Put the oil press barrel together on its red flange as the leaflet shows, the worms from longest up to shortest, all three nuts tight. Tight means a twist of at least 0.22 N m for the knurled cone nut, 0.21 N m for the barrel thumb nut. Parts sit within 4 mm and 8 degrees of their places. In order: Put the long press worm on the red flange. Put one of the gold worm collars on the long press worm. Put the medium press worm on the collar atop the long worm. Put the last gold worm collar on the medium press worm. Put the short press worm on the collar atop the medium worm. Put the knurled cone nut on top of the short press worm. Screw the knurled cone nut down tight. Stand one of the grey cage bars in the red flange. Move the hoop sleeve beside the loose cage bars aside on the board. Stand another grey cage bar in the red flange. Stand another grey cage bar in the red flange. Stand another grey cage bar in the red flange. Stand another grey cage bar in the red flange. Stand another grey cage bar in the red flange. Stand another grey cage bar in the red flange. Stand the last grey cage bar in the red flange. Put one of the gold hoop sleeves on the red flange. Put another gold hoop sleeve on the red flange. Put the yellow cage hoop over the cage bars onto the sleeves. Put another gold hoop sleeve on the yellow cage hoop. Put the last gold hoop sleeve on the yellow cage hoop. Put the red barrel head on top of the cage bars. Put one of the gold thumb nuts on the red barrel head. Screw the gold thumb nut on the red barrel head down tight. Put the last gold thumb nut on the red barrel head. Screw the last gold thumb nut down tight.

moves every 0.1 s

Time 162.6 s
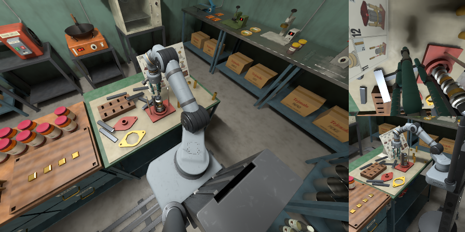C557 R467672417501600500600499491047e494573371

hold
R495504496500500501500
R489509492
R488512491
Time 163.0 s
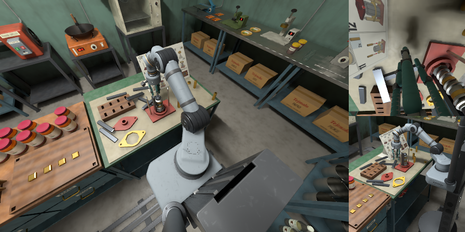C557 R464674415500600500600500491047e493573371

R491514493
R496514497499500501500
R499513499
R500510500
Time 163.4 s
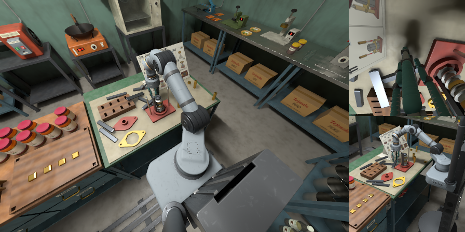C557 R462680414500600499600500491047e491576371

R500506500
R500503500
hold
R500500500
R500500500501500500482
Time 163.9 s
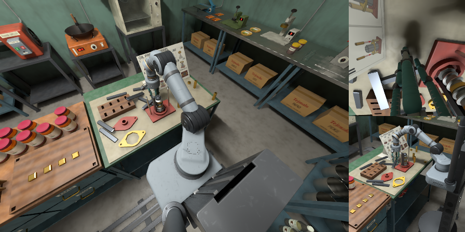C557 R462681414499600500600501491047e491577372

hold
hold
hold
hold
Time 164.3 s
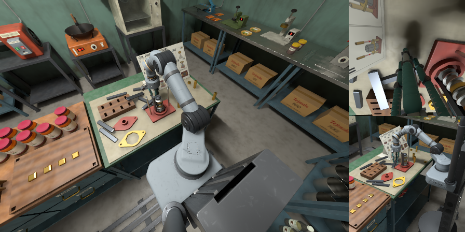C557 R462681414499600500600501491039e491576371

hold
hold
hold
hold
hold
